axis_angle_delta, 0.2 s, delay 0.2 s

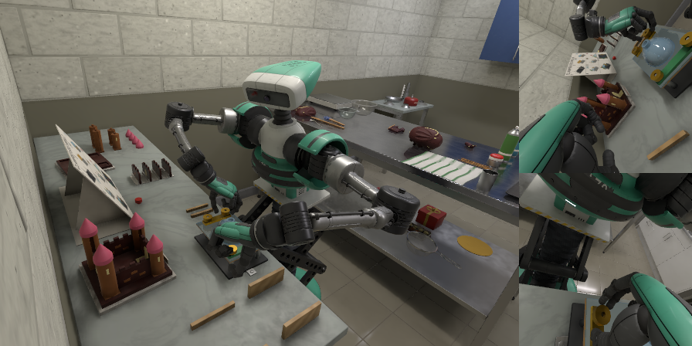R 336 63 93, 1 -2 -100, -91 42 -1, 36, tips 16 22 124, 23 72 125, 7 73 126, -10 41 65, -22 40 59. L 519 366 187, 39 -13 -91, -4 99 -16, 16, tips 17 -26 107, 17 -69 108, 6 -44 74, -10 -40 66, -21 -39 60. Base. Camera 770 787 658, -55 -70 -45, -80 59 7

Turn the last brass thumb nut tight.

right position: 0.3 0.1 0.0; rotation: -0.01 0.01 1.00 46.3; gripper: 3.6; thumb: 0.0 0.0 0.0; index: 0.0 0.0 0.0; middle: 0.0 0.0 0.0; ring: 0.0 0.0 0.0; little: 0.1 -0.1 0.1
left position: 0.0 0.0 0.0; gripper: 1.6; thumb: 0.0 0.1 0.0; index: 0.0 0.0 0.0; middle: 0.0 0.0 0.0; ring: 0.0 0.0 0.0; little: 0.0 0.0 -0.1
base: 0.0 0.0 0.0
